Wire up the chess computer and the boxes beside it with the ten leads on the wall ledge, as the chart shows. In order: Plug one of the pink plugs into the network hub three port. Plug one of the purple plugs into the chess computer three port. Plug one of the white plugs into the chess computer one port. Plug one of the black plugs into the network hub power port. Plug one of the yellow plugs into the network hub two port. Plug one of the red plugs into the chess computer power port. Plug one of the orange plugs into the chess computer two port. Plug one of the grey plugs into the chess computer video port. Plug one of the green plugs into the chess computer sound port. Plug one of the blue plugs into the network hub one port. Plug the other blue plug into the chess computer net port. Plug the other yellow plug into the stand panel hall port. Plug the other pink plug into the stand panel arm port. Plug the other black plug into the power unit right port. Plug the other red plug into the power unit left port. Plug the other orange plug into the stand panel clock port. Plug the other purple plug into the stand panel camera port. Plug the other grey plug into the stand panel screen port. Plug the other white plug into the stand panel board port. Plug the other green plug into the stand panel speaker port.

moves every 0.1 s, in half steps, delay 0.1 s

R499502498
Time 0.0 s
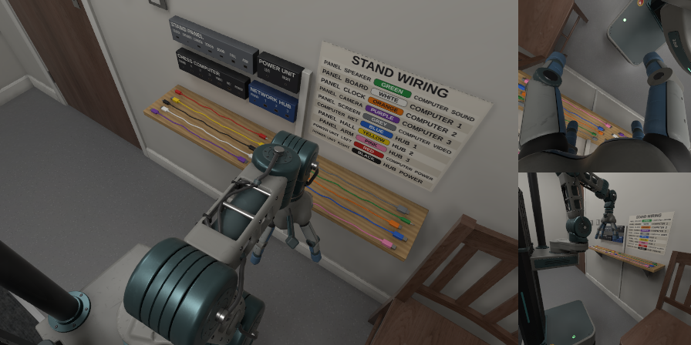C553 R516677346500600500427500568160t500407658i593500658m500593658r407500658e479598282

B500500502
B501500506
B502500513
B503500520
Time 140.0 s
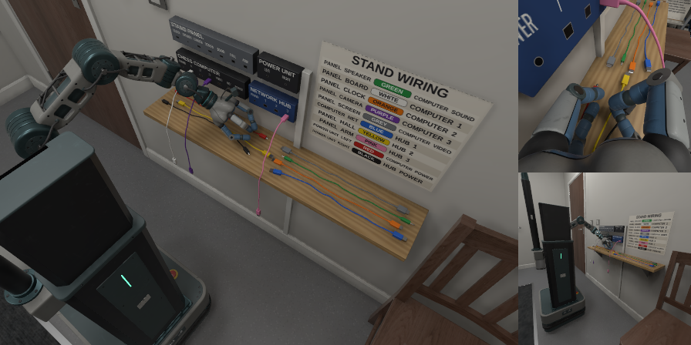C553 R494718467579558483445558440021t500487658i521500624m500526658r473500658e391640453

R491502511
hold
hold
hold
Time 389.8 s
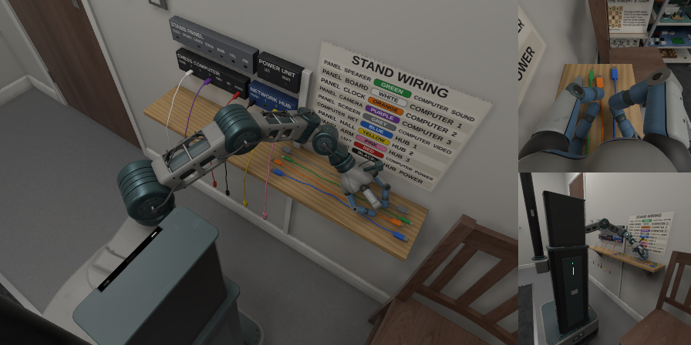C553 R591718386564561454424556468021t500486657i521500625m500526657r474500657e489652400

R502500499
R512500495500498500500
R522502489499494498500
R540506479496490495500
R551508473496488493500
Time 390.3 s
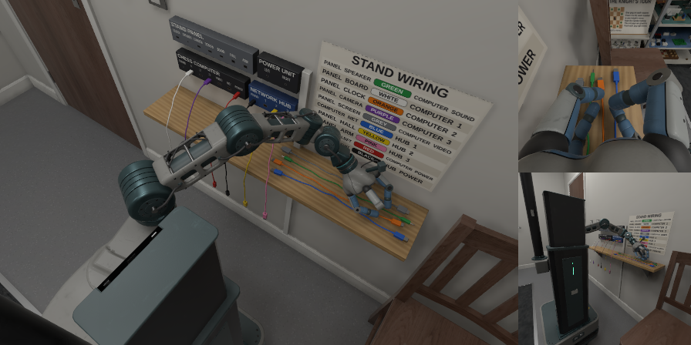C553 R594719384566560455425556465021t500486657i521500625m500526657r474500657e492653398

R549512475496488493500
R539514481498490494500
R522520489
R509520492499500498500
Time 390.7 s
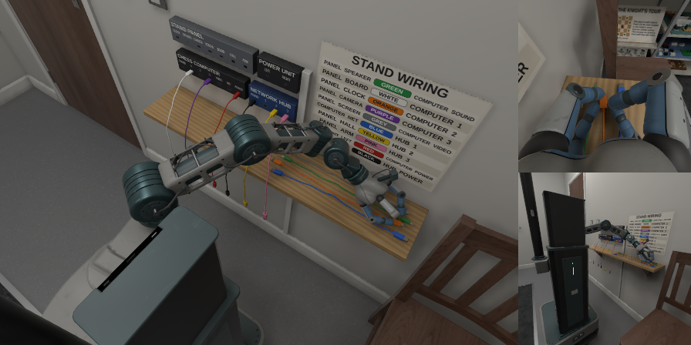C553 R604721379572556459430558458021t500486657i521500625m500526657r474500657e496657394

R499516493497502497500
R496510493498502494500
R495508494
R497508497497500497500r499500501
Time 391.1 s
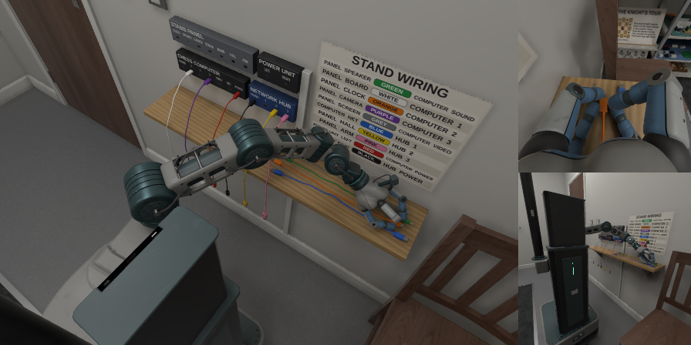C553 R604724378572554457431559458021t500486657i521500625m500526657r474500657e497659394

R497508497r499500500
R497510497
hold
Rr498500501
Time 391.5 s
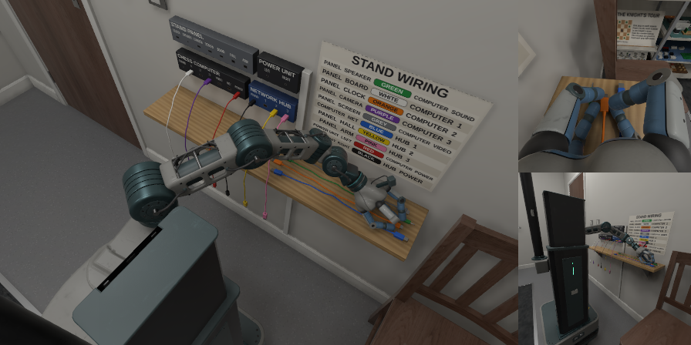C553 R604725378573553457432560458019t500486657i521500625m500524657r475500657e496659395

hold
Rr498500501
Rm500494501r500500501
Rm500486494
R500508497r504500501
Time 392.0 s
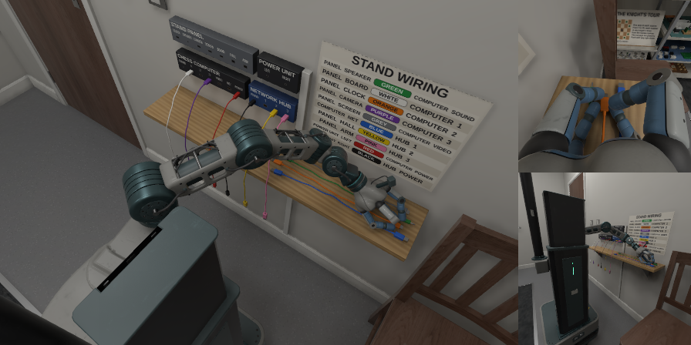C553 R604725378573553457432560458015t500486657i521500625m500520657r476500657e496659395

Rm500487493r510500497
Rm500487493r514500494
Rm500487493
Rr513500494
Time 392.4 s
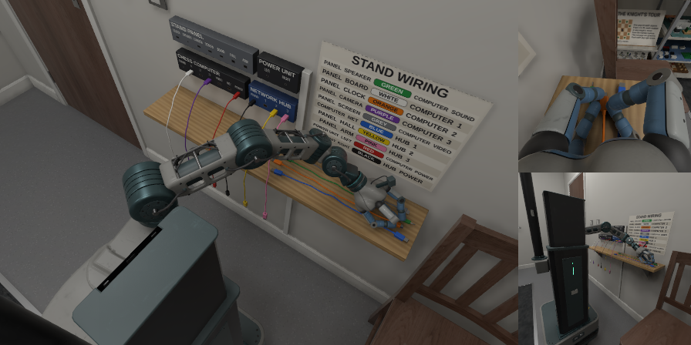C553 R604725378573553457432560458011t500486657i521500625m500516654r477500657e496659395

Rr512500494
hold
hold
R499502496
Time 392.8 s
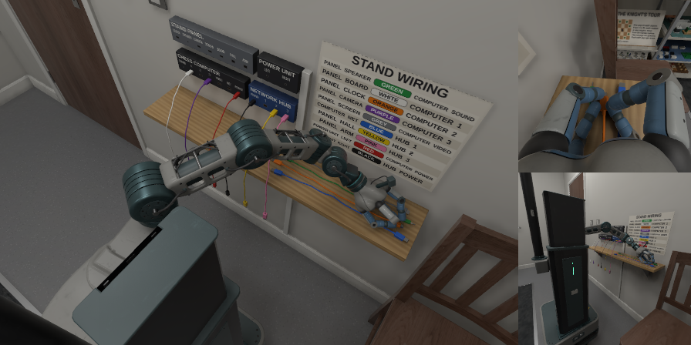C553 R604725378573553457432560458011t500486657i521500625m500516654r477500657e496659395

R501496494
R499486490
R500476487
R501474489m500499499r510500495
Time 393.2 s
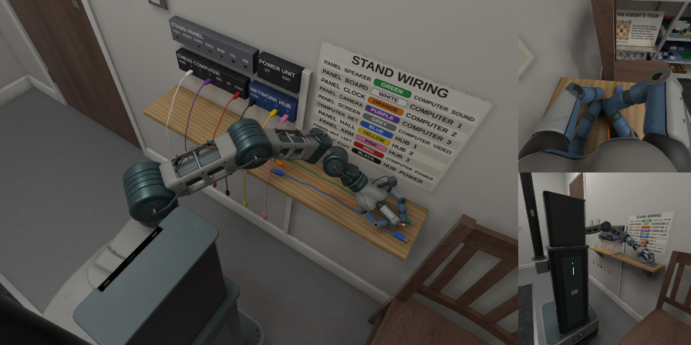C553 R604723376573553457432560458000t500486657i521500625m500506648r480500656e496658394

R501482492m501501501r510499495
R499492496m500495496r506500497
Rm500494496
hold
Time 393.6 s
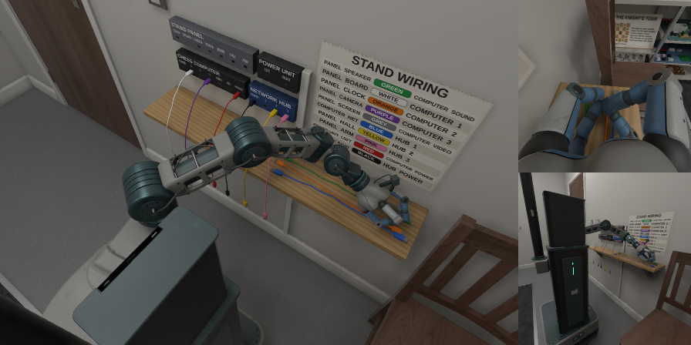C553 R604720375573553457432560458000t500486657i521500625m500502646r486500653e495655393

hold
Rm500513508r490500505
Rm500513508
Rm500513507
Rm500513506r496500501
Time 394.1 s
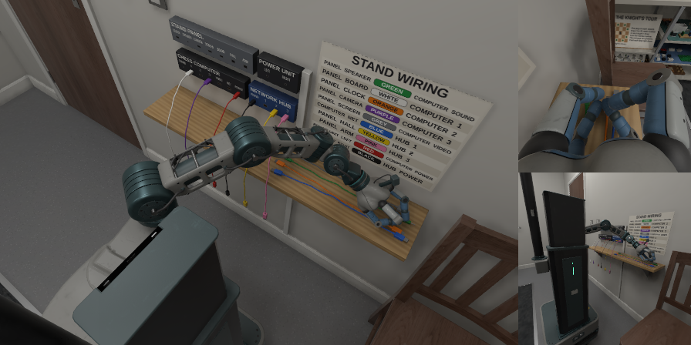C553 R604720375573553457432560458005t500486657i521500625m500510651r478500657e495655393

Rm500512506
Rm500510504
Rm500505502
hold
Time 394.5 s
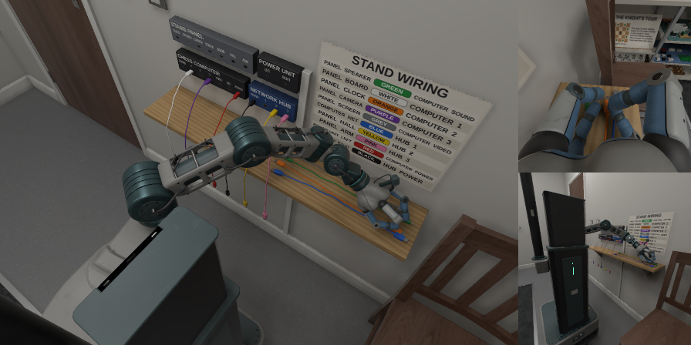C553 R604720375573553457432560458017t500486657i521500625m500522657r476500657e495655393

hold
Rm500494500r506500500
hold
Rm500495500
hold
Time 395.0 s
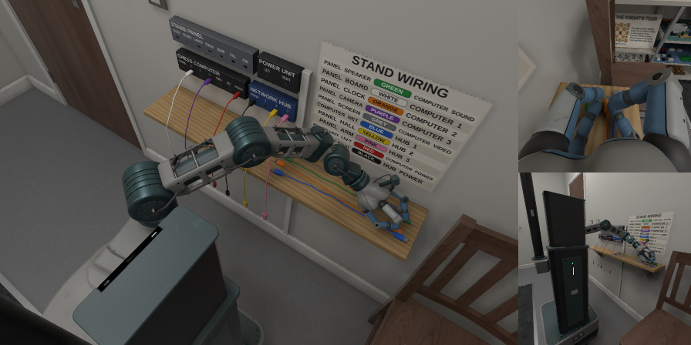C553 R604720375573553457432560458013t500486657i521500625m500518657r482500657e495655393

hold
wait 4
R499508496504506505500
R498516491506510508500
R499520493506510508500
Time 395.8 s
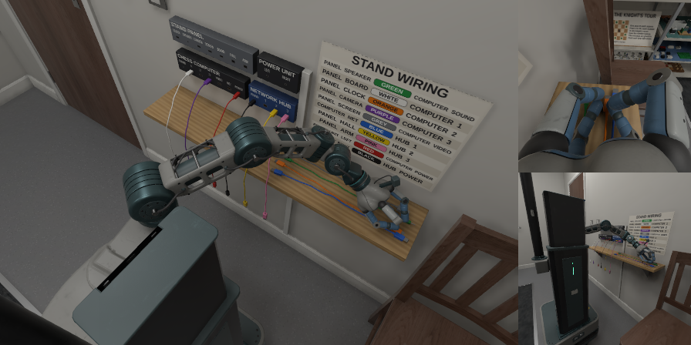C553 R604721374570556456429559462013t500486657i521500625m500518657r482500657e497656393

R498520494502508506500
R500514503
R502510506501502502500
R505508512m500504502
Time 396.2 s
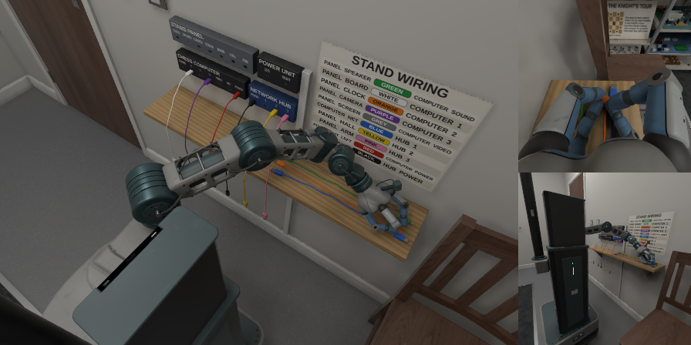C553 R603724374567558454426557465010t500486657i521500625m500515656r482500657e498659393

R507508515m500507504
R508508519m500509504
R506508513m500512505
R505508509m500514505
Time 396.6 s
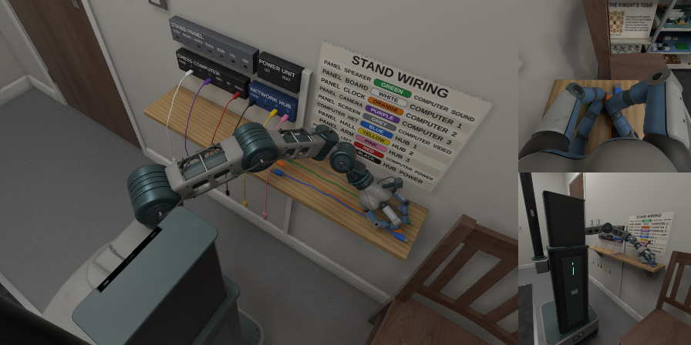C553 R605724376566559454425557466009t500486657i521500625m500514656r482500657e500661394

hold
Rm500514505
Rm500514505
hold
Rm500514505
R498510501
R498504501m500514505
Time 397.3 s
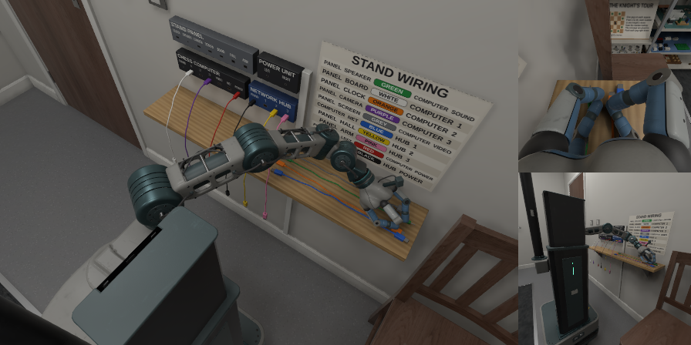C553 R605724377566559454426557466011t500486657i521500625m500516657r482500657e500662394

R497500503501498502500
R487498500504498507500m500514505
R477498498506498510500
R479504497506498510500m500509503
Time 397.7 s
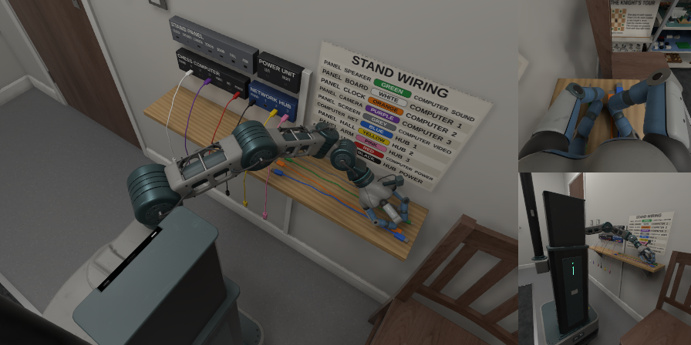C553 R603723377565562456424555466016t500486657i521500625m500521659r482500657e498658393

R483512498505498509500m500505502
R490518501m500502501
R498514504m500495498
R505512509m500496498
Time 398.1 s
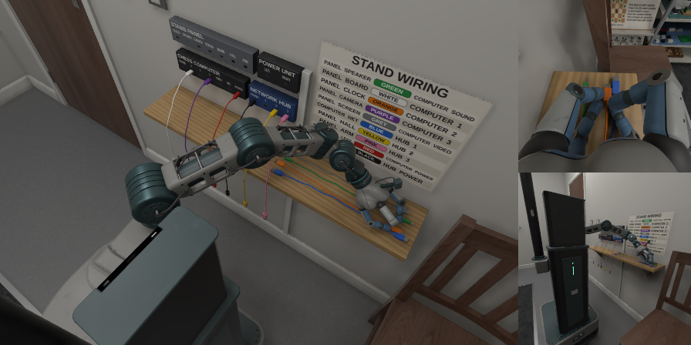C553 R601725377563565457422553467016t500486657i521500625m500521659r482500657e498656393

R510508515m500497499
R511504517m500498499
R510502515m500500501
R507502512m500501500r499500501
